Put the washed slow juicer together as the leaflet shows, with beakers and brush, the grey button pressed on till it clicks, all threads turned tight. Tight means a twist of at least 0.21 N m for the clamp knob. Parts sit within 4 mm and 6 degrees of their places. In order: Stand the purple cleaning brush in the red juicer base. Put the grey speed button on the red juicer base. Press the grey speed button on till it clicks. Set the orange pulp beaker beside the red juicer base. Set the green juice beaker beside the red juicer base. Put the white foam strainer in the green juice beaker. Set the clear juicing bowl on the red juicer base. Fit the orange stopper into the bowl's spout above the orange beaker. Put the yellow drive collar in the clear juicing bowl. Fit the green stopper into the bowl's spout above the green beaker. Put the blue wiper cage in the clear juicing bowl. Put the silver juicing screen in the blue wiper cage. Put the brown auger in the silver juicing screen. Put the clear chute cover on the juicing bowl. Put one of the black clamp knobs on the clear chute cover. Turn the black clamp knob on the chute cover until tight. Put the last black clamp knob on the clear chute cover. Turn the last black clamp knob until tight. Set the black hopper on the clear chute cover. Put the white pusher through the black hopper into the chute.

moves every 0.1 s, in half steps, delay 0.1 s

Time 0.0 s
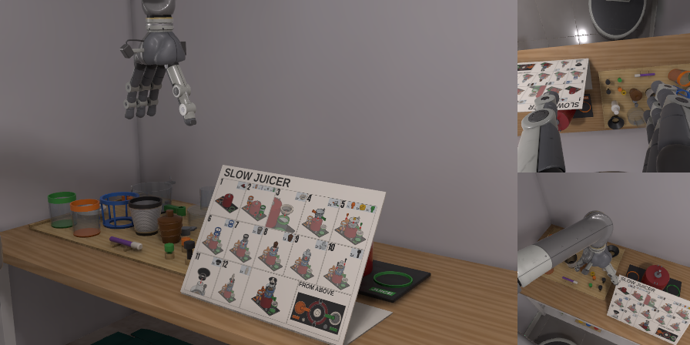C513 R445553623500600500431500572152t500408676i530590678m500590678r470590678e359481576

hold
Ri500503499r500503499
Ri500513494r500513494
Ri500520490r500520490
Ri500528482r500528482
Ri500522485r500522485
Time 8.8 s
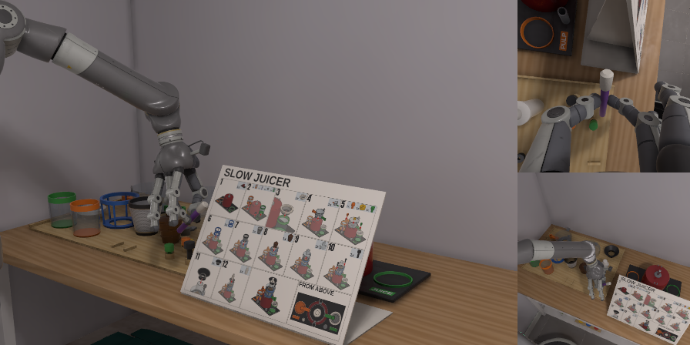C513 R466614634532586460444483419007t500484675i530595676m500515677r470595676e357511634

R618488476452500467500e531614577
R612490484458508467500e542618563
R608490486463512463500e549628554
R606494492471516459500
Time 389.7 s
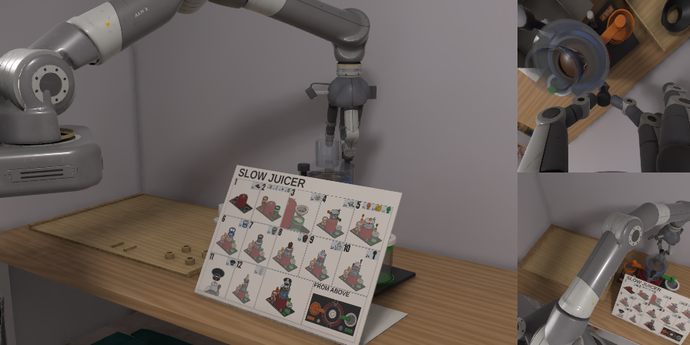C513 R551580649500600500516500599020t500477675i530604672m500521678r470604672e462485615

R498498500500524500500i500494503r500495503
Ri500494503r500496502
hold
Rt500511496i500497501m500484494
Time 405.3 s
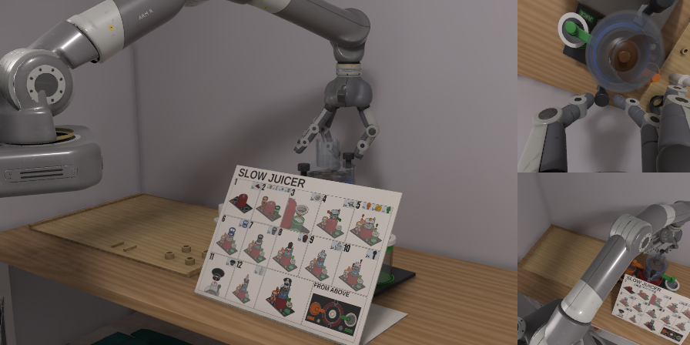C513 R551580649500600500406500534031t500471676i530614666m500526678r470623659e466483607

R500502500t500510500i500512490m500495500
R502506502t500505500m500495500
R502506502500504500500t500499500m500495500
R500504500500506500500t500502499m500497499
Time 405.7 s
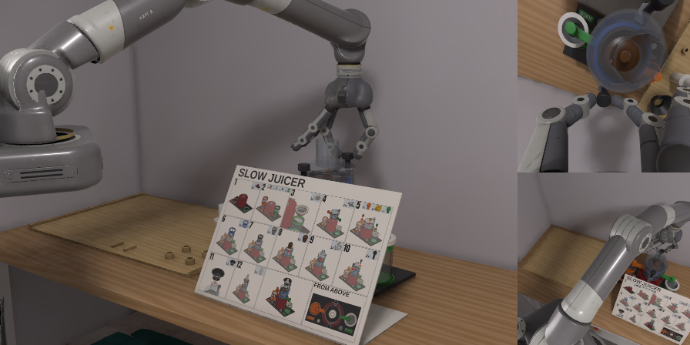C513 R551581649500600500407500536024t500475676i530621660m500523678r470619662e467483607

R500502500500522500500t500514495i500501499m500480492r500503497
R500500500500542500500t500526489i500497502m500466483r500499500
R500500500500552500500t500531486i500493506m500458477r500496503
R500500500500554500500i500492506m500458477r500495504
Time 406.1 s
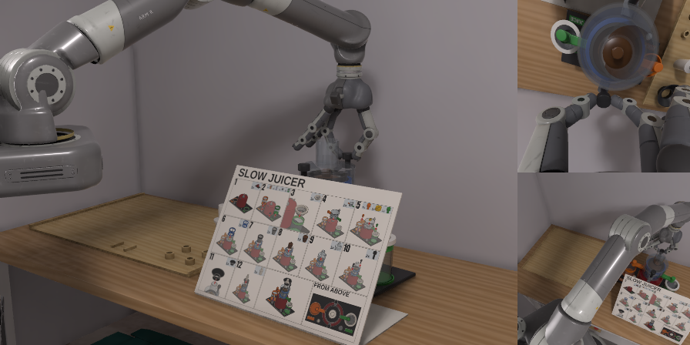C513 R551581649500600500419500559020t500477675i530616664m500521677r470614666e466484609

R500498502500556500500i500494504r500496503
R500498502500554500500i500495503r500497502
R498500502500538500500i500494504
R500500500500498500500i500492505r500498501
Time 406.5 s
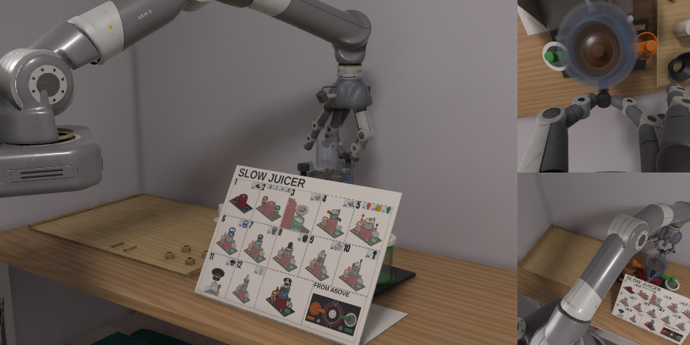C513 R551581649499600500445500584019t500477675i530609669m500520677r470609670e465484610

Rr500497502
hold
Ri500497501r500496502
Ri500498501r500498501
Ri500497501
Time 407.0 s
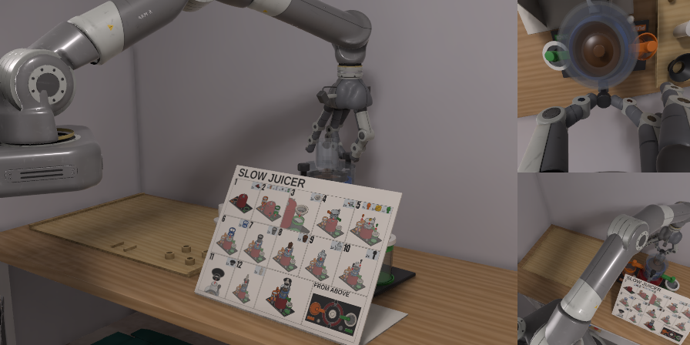C513 R551581649499600500440500580019t500477675i530601674m500520677r470604672e466484610

R500500500500508500500i500496502r500497501
R500500500500516500500
R500500502500522500500
R498500502500522500500i500498501r500495502
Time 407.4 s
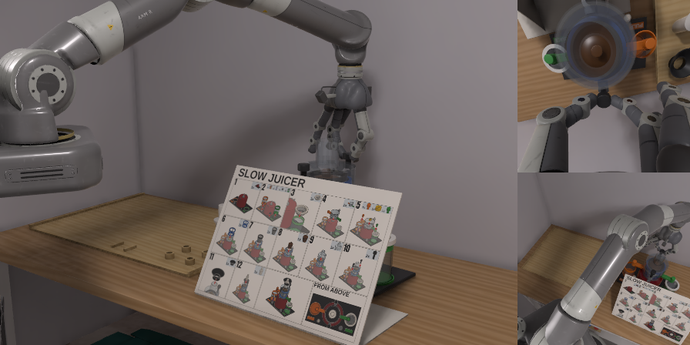C513 R552581649499600500448500585019t500477675i530598675m500520677r470601673e466485610

R498500502500520500500r500494503
R498500502500520500500
R498500502500514500500
hold
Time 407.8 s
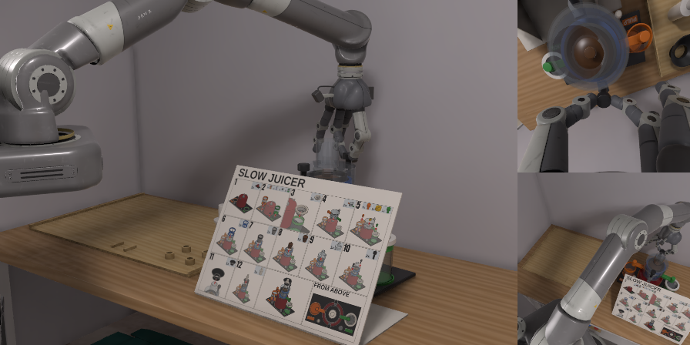C513 R551581649499600500458500591019t500477675i530597676m500520677r470596676e465485611

hold
Rt500519492m500471487
Rt500505499m500493498
Rt500499500m500501500
Rt500498500m500502500
R500500500t500497500m500503500
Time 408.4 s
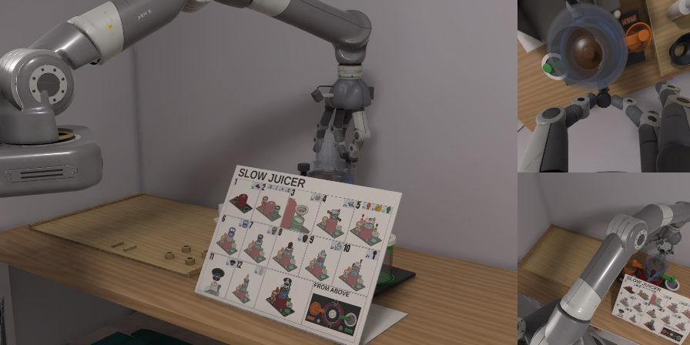C513 R551581649499600500459500591024t500475676i530597676m500522678r470595676e465485611

hold
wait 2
Rt500499500i500511494m500501500r500511494
Ri500517490m500502500r500517491
Rt500498500i500516490r500523486
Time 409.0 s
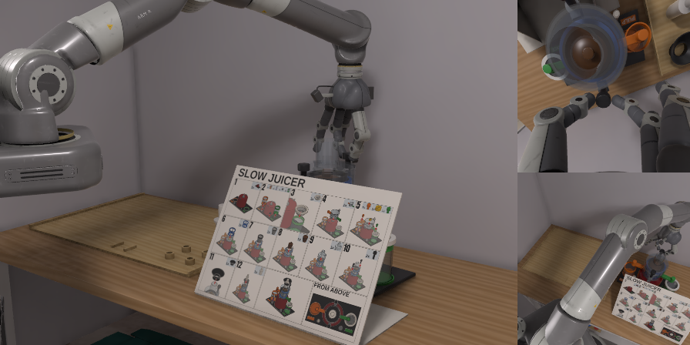C513 R551581649499600500459500591028t500473676i530601674m500525678r470600674e465485611

Ri500515489
Ri500513490r500509493
Rt500498501i500509493m500502501
Rt500487504i500499501m500513504r500497502
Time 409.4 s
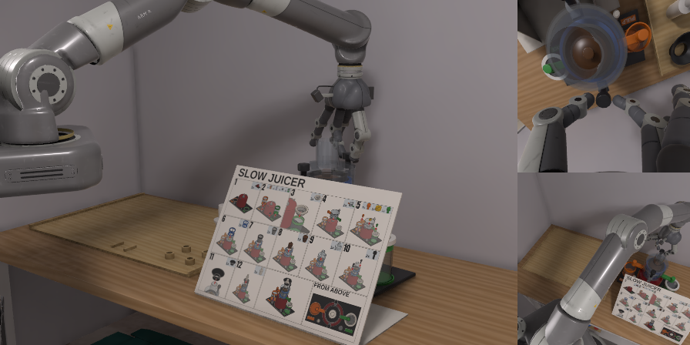C513 R551581649499600500459500591031t500471676i530620661m500526678r470619662e465485611

Rt500465507i500485511m500534506r500490508
Rt500451503i500474516m500547502r500479512
Rt500449497i500473515m500546497r500483510
Rm500530495r500486507
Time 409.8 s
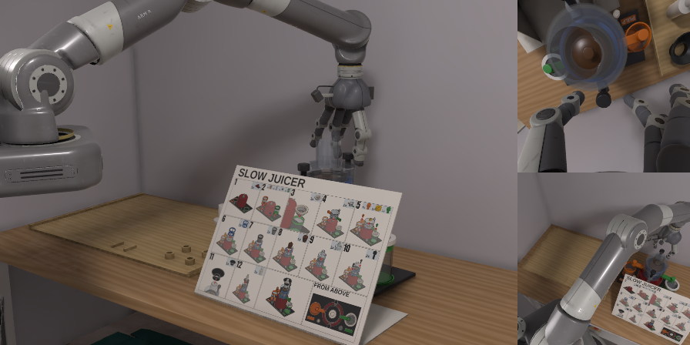C513 R551581649499600500459500591119t500429682i530599674m500571683r470600674e465485611

Rm500520496r500490504
Rt500489496
hold
R500496500t500502498i500493500m500494499r500493500
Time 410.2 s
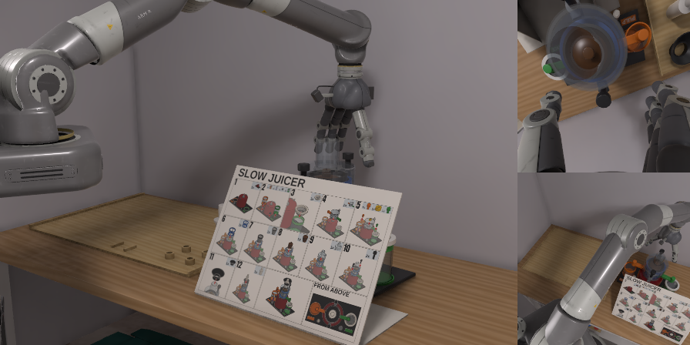C513 R551581649499600500459500591152t500410677i530591678m500590679r470591678e465485611

R498486500t500510500i500490501m500490500r500490501
R497468503t500509503i500496502m500496501r500496502
R492444509500502500500t500501499i500498499m500499499r500498499
R482430519t500501499i500497499m500497499r500497499
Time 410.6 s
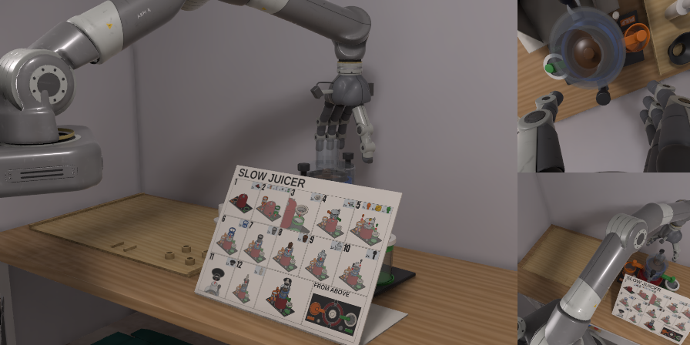C513 R551576650499600500459500591144t500416678i530584679m500584679r470584679e464482610

R464434535500504500500t500500498i500498499m500498499r500498499
R447454554t500502499i500497500m500497500r500497500
R431482573498504500500t500503500i500499500m500499500r500500499e454482535
R422510586498506500500t500511503i500493501m500493501r500493501e450492544
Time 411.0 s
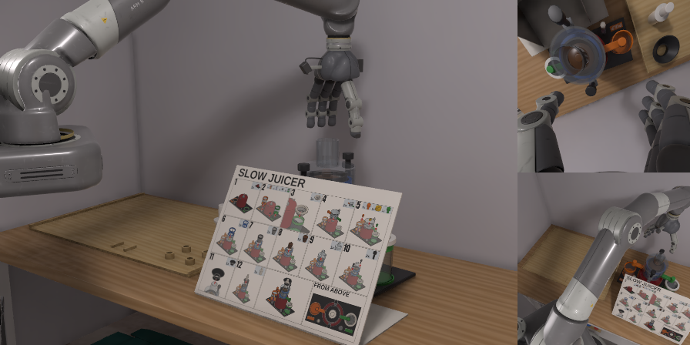C513 R542564659500600500462500592140t500417676i530580678m500580678r470580678e455476614

R417532589500508500500t500502500i500499500m500499500r500499500
R418546587500506500500t500508502i500495501m500496501r500495501
R421556583500506500500t500495498i500502499m500502499r500502499
R423562582500506500500t500496498
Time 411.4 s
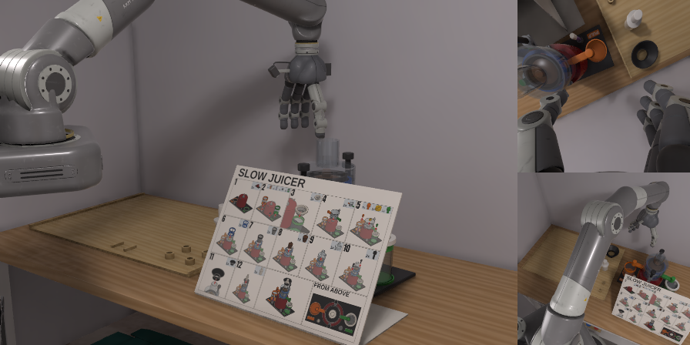C513 R524572678500600500467500594130t500423678i530576679m500577679r470576679e446477624

R427570581500506500500t500496498
R431576575502506500500i500501500r500501500
R436586568502506500500e472544545
R442594561502506500500
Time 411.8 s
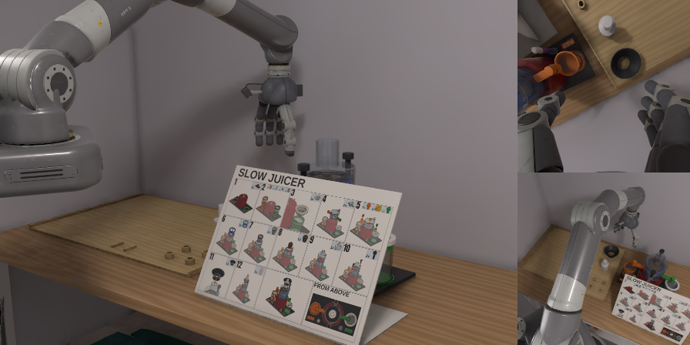C513 R508588695500600499472500596136t500419676i530579678m500579678r470579678e440486634

R449604555500506498500
R460608543500506498500
R471606531
R484596519502502500500
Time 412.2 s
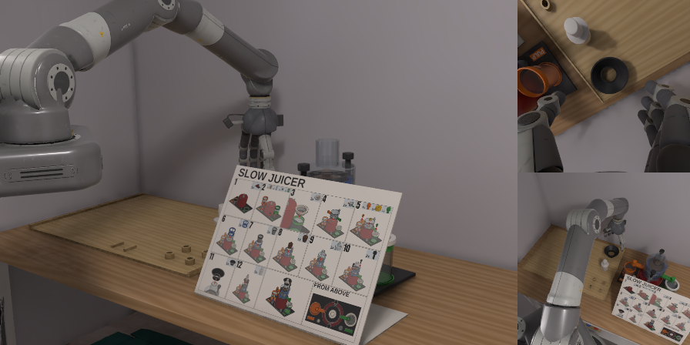C513 R497611707500600499476501597135t500420676i530579678m500579678r470579678e438501642

R492576509
R497554503
R500538500502500498500
R500526498
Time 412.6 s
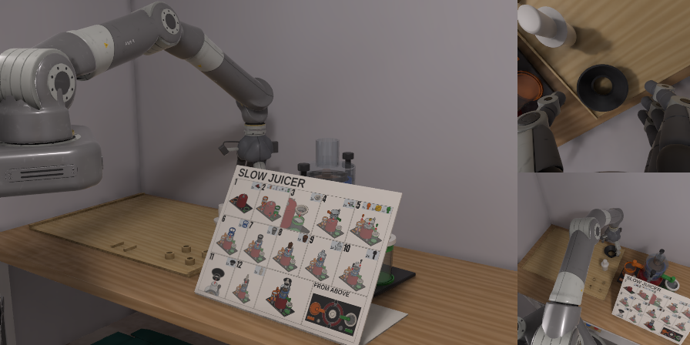C513 R495627709500600499477501597135t500420676i530579678m500579678r470579678e439510644

R502514498
hold
R500500500
hold
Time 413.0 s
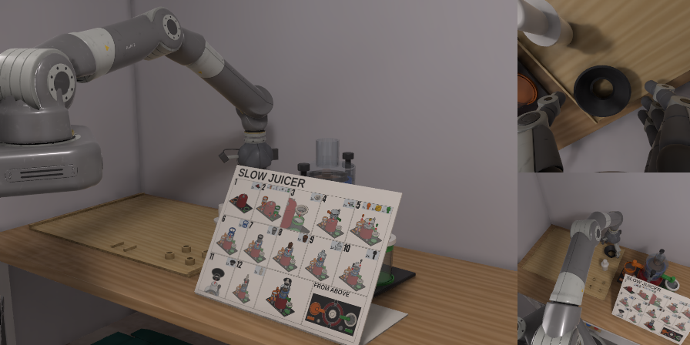C513 R496629709500600500477500597135t500420676i530579678m500579678r470579678e440511644

hold
hold
R500512498
R501526496
R501538496
